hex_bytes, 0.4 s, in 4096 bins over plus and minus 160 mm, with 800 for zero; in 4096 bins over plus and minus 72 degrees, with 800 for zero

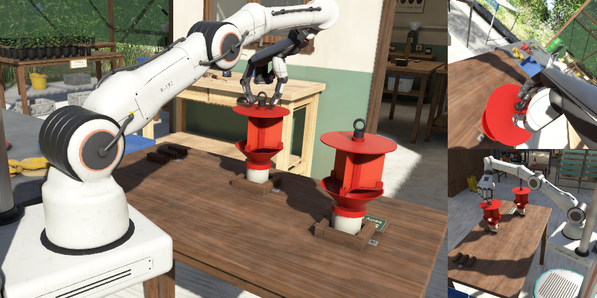R 127 247 1265, -4 100 2, -92 -4 40, 44, tips 21 34 176, 34 99 178, 9 99 178, -14 57 94, -30 56 85. Base. Camera 1392, 1 31 95, 100 -4 0

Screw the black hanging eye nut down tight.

8037FC7FD800800800AD4800800800800800800800800800800800800800800800800800800
